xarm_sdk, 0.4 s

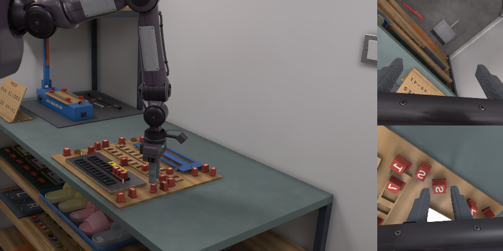R 110 -550 60, 0 0 -100, -100 8 0, 31. L 442 319 364, 0 0 -100, 0 100 0, 110. Base. Camera -1256 -801 683, 95 10 -31, 13 -99 5
right.set_servo_cartesian([110.3, -550.2, 59.9, 179.9, -0.2, -94.4])
right.set_gripper_position(238)
left.set_servo_cartesian([442.3, 319.1, 364.3, 179.9, -0.1, 180.0])
left.set_gripper_position(850)
base.move(0.0, 0.0, 0.0)

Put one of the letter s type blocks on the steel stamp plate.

right.set_servo_cartesian([111.3, -549.8, 40.4, 180.3, -0.4, -94.4])
left.set_servo_cartesian([442.2, 319.0, 364.4, 179.9, 0.0, 179.9])
base.move(0.0, 0.1, 0.0)
